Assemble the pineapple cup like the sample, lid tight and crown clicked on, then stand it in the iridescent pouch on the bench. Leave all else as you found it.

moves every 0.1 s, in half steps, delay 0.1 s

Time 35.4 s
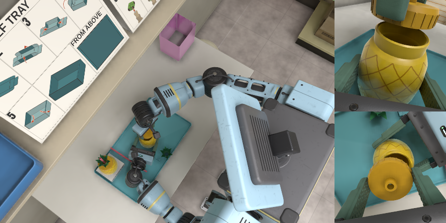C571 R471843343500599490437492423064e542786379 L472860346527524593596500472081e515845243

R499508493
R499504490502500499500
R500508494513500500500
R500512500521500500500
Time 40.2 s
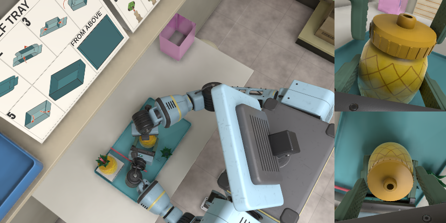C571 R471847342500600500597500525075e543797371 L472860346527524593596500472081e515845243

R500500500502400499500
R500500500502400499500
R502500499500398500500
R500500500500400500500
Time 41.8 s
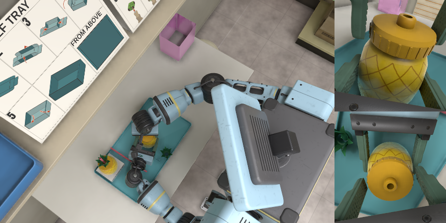C571 R471847342500600500402500479075e541787375 L472860346527524593596500472081e515845243

R500500500500400500500
R500500500500400500500
R500500500500398500500
R500500500501400502500
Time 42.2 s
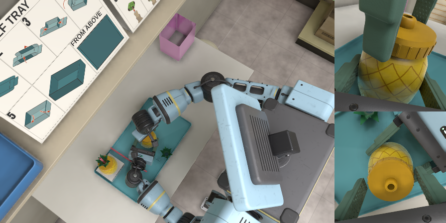C571 R471847342500600499444500417075e541785376 L472860346527524593596500472081e515845243

R500500500501408502500
R500500500502442499500
R500500500502480499500
hold
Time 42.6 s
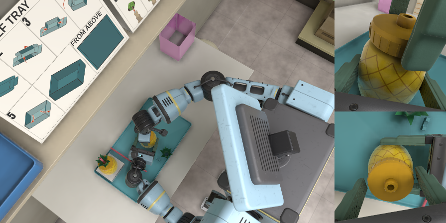C571 R471847342500600500496500400075e540784376 L472860346527524593596500472081e515845243

R500500500500500500493
hold
R500500500500500500493
hold
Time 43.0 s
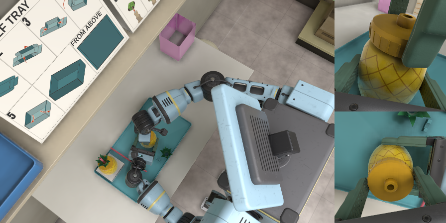C571 R471847342500600500496500400064e540784376 L472860346527524593596500472081e515845243

R500500500500500500493
hold
R500500500500508500500
R500500500500544500500e502510499
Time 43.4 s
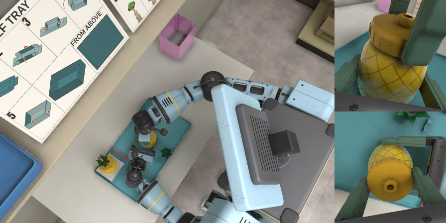C571 R471847342500600500494500400063e540784376 L472860346527524593596500472081e515845243

R500500500500580500500
R500500500498596501500
R500500500498600501500
R500500500498602501500
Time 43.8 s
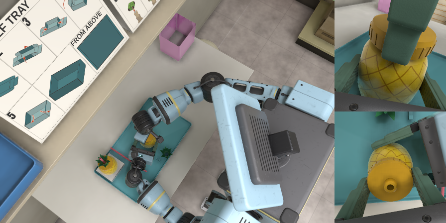C571 R471847342500600500440500420063e541786375 L472860346527524593596500472081e515845243

R500500500500602500500
R498500501500600500500
R498500501498600501500
R500500500498600501500
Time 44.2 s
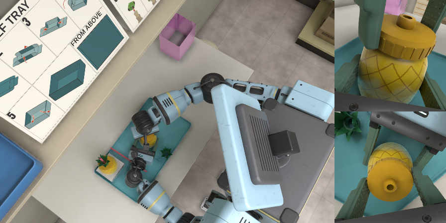C571 R471847342501600500401501485063e541787375 L472860346527524593596500472081e515845243

R500500500498602501500
R500500500501600502500e503516497
R500500500501600502500
R500500500500600500500
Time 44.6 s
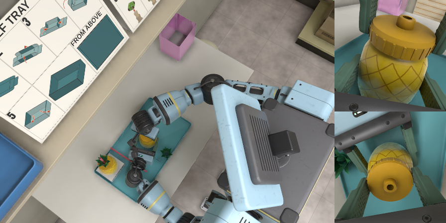C571 R471847342500600500418500558063e541790374 L472860346527524593596501472081e515845243

R498500501498602501500
R500500500501602502500
R500500500501602502500
R500500500501600502500
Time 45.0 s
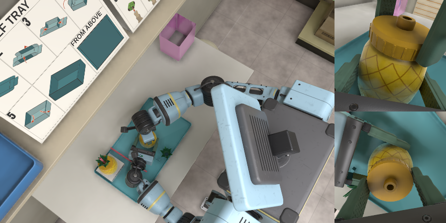C571 R471847342500600500482500598063e541792373 L472860346527524593596501472081e515845243

R500500500500600500500
R500500500500600500500
R500500500501602502500e505516493
R500500500501602502500
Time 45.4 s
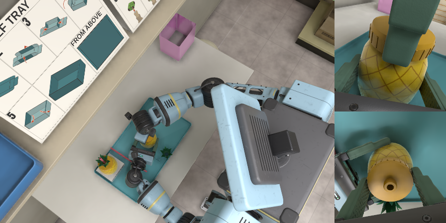C571 R471848342500600500563500577063e542795372 L472860346527524593596500472081e515845243

R500500500500600500500
R500500500500600500500
R500498500500598500500
R500498500500576500500
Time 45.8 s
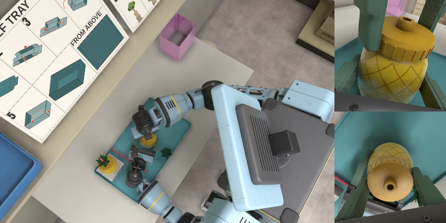C571 R471848342500600500598500522063e543797371 L472860346527524593596500472081e515845244

R500500500500552500500 L500502500
R500500500500528500500
hold
hold
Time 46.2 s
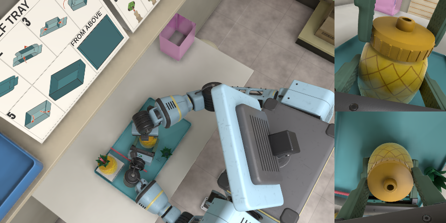C571 R471848342501600500600499495063e543798370 L473860346532524592594500467081e513844244

hold
R498498501501514502514 L497502503498486501515
hold
hold
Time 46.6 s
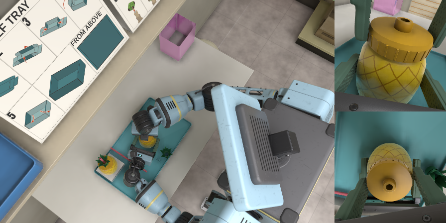C571 R471847342500600500600500491077e543798371 L472860346529525592595500470096e514845244

hold
R499502498500478500500 L492494478
R499502498500434500500 L481484440
R500500500500404500500 L475478416499496498500
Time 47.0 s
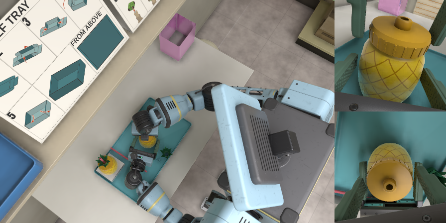C571 R471848342500600500599500513077e542797371 L470859340527525593596500473096e514845239

R502498499500396500500 L478480416495492497500e508496438
R500498500500394500500 L486488438488486495493e515498447
R500500500502394499500 L494498466482478494500
R501500502502394499500 L497502481478474493500
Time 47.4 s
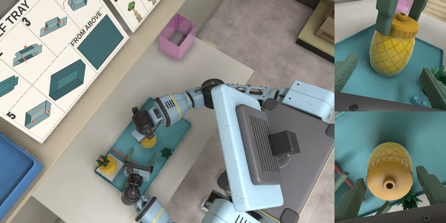C571 R471848342500600500560500580077e542794373 L467856326517532593599495484089e517844226

R500500500500394500500e501494504 L500502484478474493493
R500500500500394500500 L501502486479474491500
R500500500500394500500 L501504486479474491493
R503478500500418500500 L501504483478474493500
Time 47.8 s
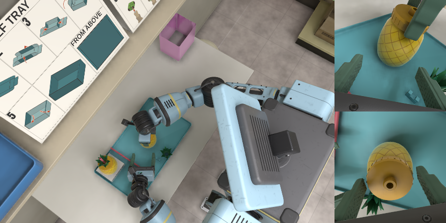C571 R471847342500600500475500597077e542792373 L467857322499549587599487508075e521844221

R504440499498460501500 L501504483478474493493
R518434490495484507493 L501502483479474491500
R541466478493486514500 L503502485479474491493
R556498473490482516493 L503504485479476491500
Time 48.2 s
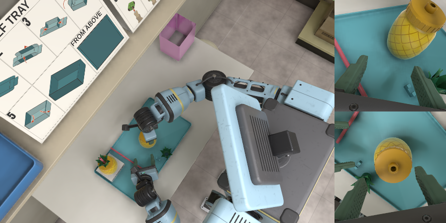C571 R477837339493600496458501591066e544789382 L468857318487563577594484530061e523844220

R560514472487480519494 L501502483479474491493
R559526471488480520500e550554549 L503502482478474493500
R555540472488478520500 L503502482478474493493
R549548471486478520500 L504502480478474493500e506508526
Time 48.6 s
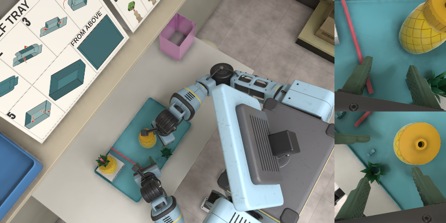C571 R490843333478596485444501583064e555800393 L468858314477575562585485550047e524846223

R548552472486478520500 L504502480478474493500e505508530
R541542478490482516500 L503502479479474491500
R524522488494490508500 L503500479479472491500
L504498480478472493500e475496516
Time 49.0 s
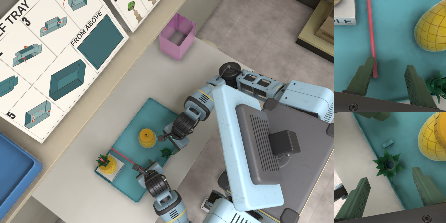C571 R497850329471593476435500576064e565809398 L469858310471584546574489567047e525847229

L506502479478474493497e463490506
L505502478478474493500e462488508
L506500479479474491500e462488514
L505500485482478492500e464486510
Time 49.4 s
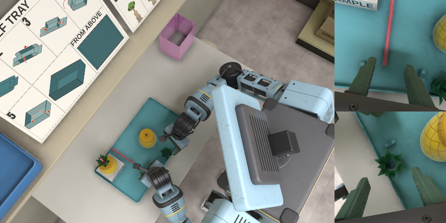C571 R497850329471593475435500576064e565809398 L471858305470593523556498583044e517845231

L503502492e477492504
L500500497496498498500e493496501
hold
hold
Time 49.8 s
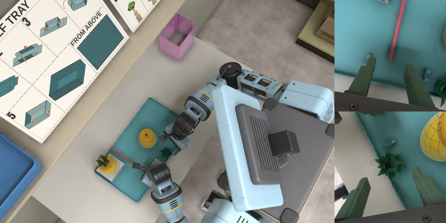C571 R497850329471593475435500576064e565808398 L471858304470594519554500584044e514843232

R487540490 L489536512500502500493e483490480
R475572480 L479566521e464478467
R475568480 L478562514500502500493e465478472
R482542489 L487538509503502500493e474482482
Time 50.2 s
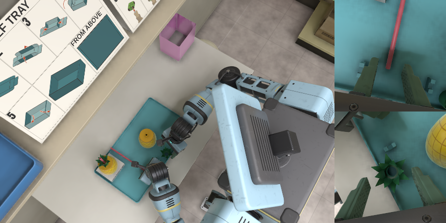C571 R493862325472593475435501576064e563813393 L467869307470594519555501584034e508840227

R493520495 L495518504503500500493e487490490
R500506497 L500506500500500500495
hold
R500500500500500500493 L500500500500500500493
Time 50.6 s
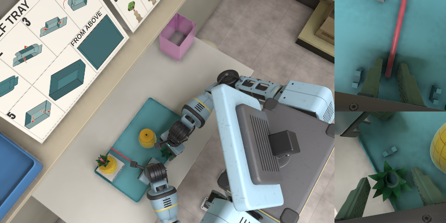C571 R492864325472593475435500576064e563814392 L467871308470594519555500583025e506839226

Le495496497
R500500500500500500493 L498500501500500500493
Le492494497
R500502500500500500493 L500502500500500500497
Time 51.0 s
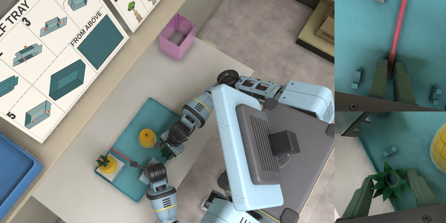C571 R492864325472593475435500576052e563814392 L467871308470594519555500583011e505838226

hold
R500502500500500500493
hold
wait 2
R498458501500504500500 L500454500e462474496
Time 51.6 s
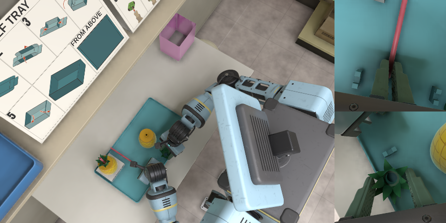C571 R492864325471593475435500576046e563814392 L467871308470593519555500583007e505838225

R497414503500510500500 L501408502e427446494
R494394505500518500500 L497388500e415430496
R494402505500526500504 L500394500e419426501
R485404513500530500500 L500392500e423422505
